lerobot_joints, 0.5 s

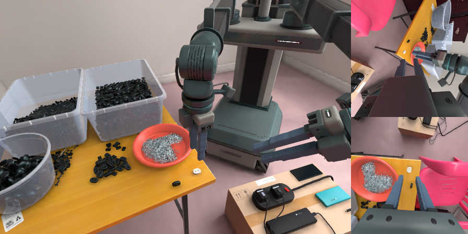R joints -13 217 218 0 -90 53, 864 23 714, 0 0 -100, 64 77 0, 32. L joints 13 213 225 49 -95 -2, 887 175 796, 7 -75 -65, 11 -64 76, 20. Torso joints 464. Camera 1203 170 1102, -68 -42 -60, -48 87 -6
{"right_j1.pos": -13.4, "right_j2.pos": 216.7, "right_j3.pos": 218.1, "right_j4.pos": -0.2, "right_j5.pos": -89.9, "right_j6.pos": 52.8, "right_grip.pos": 40, "left_j1.pos": 12.7, "left_j2.pos": 213.5, "left_j3.pos": 225.1, "left_j4.pos": 49.0, "left_j5.pos": -95.5, "left_j6.pos": -2.0, "left_grip.pos": 26, "t1.pos": 464.3}

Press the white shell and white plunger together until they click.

{"done": true}
